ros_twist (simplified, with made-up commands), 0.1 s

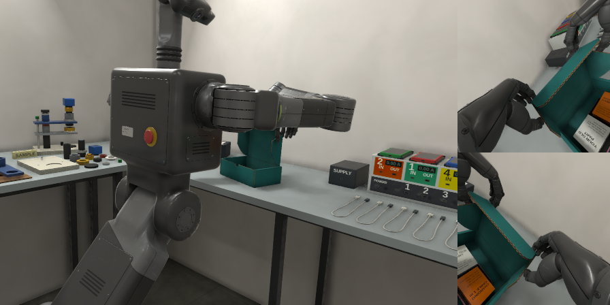R 587 19 192, 20 12 -97, 96 18 22, 39, tips 15 20 124, 21 74 125, 4 75 125, -13 75 122, -27 77 109. L 633 223 191, 14 -20 -97, -80 55 -23, 40, tips 15 -19 125, 21 -74 126, 4 -74 126, -13 -74 122, -27 -76 109. Base. Camera -603 -760 395, 74 65 -19, 67 -74 5

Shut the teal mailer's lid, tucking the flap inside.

right_twist: {linear: {x: -0.072, y: 0.027, z: -0.029}, angular: {x: -0.04, y: -0.18, z: 0.00}}
right_gripper: {position: 0.039}
right_thumb: {thumb_x: 0.000, thumb_y: 0.000, thumb_z: 0.000}
right_index: {index_x: 0.000, index_y: 0.000, index_z: 0.000}
right_middle: {middle_x: 0.000, middle_y: 0.000, middle_z: 0.000}
right_ring: {ring_x: 0.000, ring_y: 0.000, ring_z: 0.000}
right_little: {little_x: 0.000, little_y: 0.000, little_z: 0.000}
left_twist: {linear: {x: -0.078, y: 0.002, z: -0.030}, angular: {x: -0.01, y: -0.18, z: 0.00}}
left_gripper: {position: 0.040}
left_thumb: {thumb_x: 0.000, thumb_y: 0.000, thumb_z: 0.000}
left_index: {index_x: 0.000, index_y: 0.000, index_z: 0.000}
left_middle: {middle_x: 0.000, middle_y: 0.000, middle_z: 0.000}
left_ring: {ring_x: 0.000, ring_y: 0.000, ring_z: 0.000}
left_little: {little_x: 0.000, little_y: 0.000, little_z: 0.000}
cmd_vel: {linear: {x: 0.000, y: 0.000}, angular: {z: 0.00}}
